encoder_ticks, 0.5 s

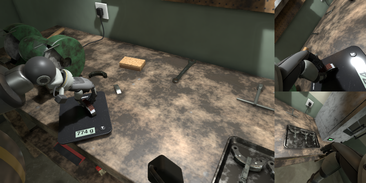R joints 136 18 -89 125 -105 96 -74, 519 47 215, 0 0 -100, 100 0 0, 81, tips 13 -10 103, 18 89 104, 3 90 105, -11 90 102, -24 88 86. L joints -40 33 75 134 57 -69 15, 307 550 63, -6 12 -99, -88 -48 0, 13, tips 13 -26 105, 19 -52 105, 5 -50 105, -8 -34 52, -18 -34 47. Torso joints 161. Camera 400 34 497, 12 77 -63, 98 -19 -5
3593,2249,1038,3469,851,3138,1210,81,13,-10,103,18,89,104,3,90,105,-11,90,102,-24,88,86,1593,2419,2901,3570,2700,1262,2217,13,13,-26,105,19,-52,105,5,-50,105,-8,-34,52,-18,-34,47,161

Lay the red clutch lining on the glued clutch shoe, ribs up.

3594,2249,1038,3469,851,3139,1210,81,13,-10,103,18,89,104,3,90,105,-11,90,102,-24,88,86,1593,2418,2901,3569,2703,1261,2215,13,13,-25,105,19,-52,105,5,-51,105,-8,-34,52,-18,-34,47,161
